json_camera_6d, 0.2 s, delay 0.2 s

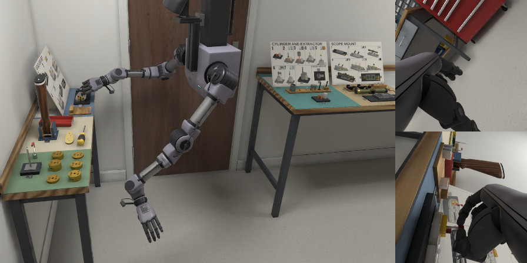R -690 -226 2061, -92 39 4, 4 20 -98, 0, tips 15 35 108, 21 54 110, 5 44 68, -12 41 60, -27 38 55. L -227 477 1631, 26 91 32, -34 -22 91, 96, tips 15 12 123, 26 -105 124, 5 -106 125, -16 -106 122, -40 -102 103. Base. Camera 1655, 6 -88 -47
{"right": {"position": [-0.690, -0.226, 2.061], "rotation": [0.392, 0.898, 0.199, 0.042, 0.199, -0.979], "gripper": 0.000, "thumb": [0.015, 0.035, 0.108], "index": [0.021, 0.054, 0.110], "middle": [0.005, 0.044, 0.068], "ring": [-0.012, 0.041, 0.060], "little": [-0.027, 0.038, 0.055]}, "left": {"position": [-0.227, 0.477, 1.631], "rotation": [-0.903, 0.344, -0.257, -0.344, -0.220, 0.913], "gripper": 0.096, "thumb": [0.015, 0.012, 0.123], "index": [0.026, -0.105, 0.124], "middle": [0.005, -0.106, 0.125], "ring": [-0.016, -0.106, 0.122], "little": [-0.040, -0.102, 0.103]}, "base": [0.000, 0.000, 0.000]}

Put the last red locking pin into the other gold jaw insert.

{"right": {"position": [-0.690, -0.224, 2.062], "rotation": [0.392, 0.898, 0.199, 0.042, 0.198, -0.979], "gripper": 0.000, "thumb": [0.015, 0.038, 0.107], "index": [0.021, 0.051, 0.109], "middle": [0.005, 0.044, 0.068], "ring": [-0.011, 0.041, 0.060], "little": [-0.027, 0.039, 0.054]}, "left": {"position": [-0.227, 0.477, 1.631], "rotation": [-0.903, 0.345, -0.257, -0.344, -0.220, 0.913], "gripper": 0.096, "thumb": [0.015, 0.012, 0.123], "index": [0.026, -0.105, 0.124], "middle": [0.005, -0.106, 0.125], "ring": [-0.016, -0.106, 0.122], "little": [-0.040, -0.102, 0.103]}, "base": [0.000, 0.000, 0.000]}
